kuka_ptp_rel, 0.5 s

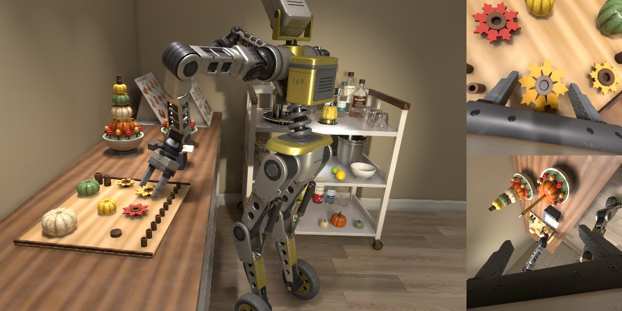R joints 86 25 -56 53 -66 96 -133, 557 -97 395, -12 75 -65, -26 -65 -71, 110. L joints 39 99 -105 118 18 -58 149, 159 564 29, 6 58 -81, 99 -10 0, 84. Torso joints 437. Base. Camera -742 1089 520, 66 -67 -34, -71 -71 4

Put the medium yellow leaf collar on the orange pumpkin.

R: PTP_REL {A1 0.01, A2 -0.02, A3 0.00, A4 -0.06, A5 0.00, A6 0.01, A7 -0.03}
L: PTP_REL {A1 1.27, A2 5.60, A3 6.81, A4 9.84, A5 0.63, A6 -2.94, A7 -12.22}
L: GRIP(83.2)
